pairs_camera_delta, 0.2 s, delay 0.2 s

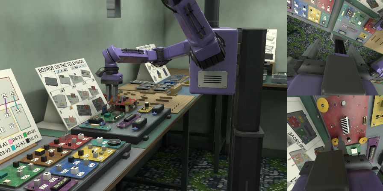R -152 14 1746, 0 98 21, 91 9 -41, 21. L -106 -294 1309, -1 98 21, 13 -21 97, 94. Base. Camera 1275, 1 -98 -21

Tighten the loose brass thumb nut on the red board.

R: position x=+0 y=+0 z=+0 rotation rx=-0.1 ry=+16.9 rz=+3.6 grip=-21 | L: position x=+0 y=+0 z=+0
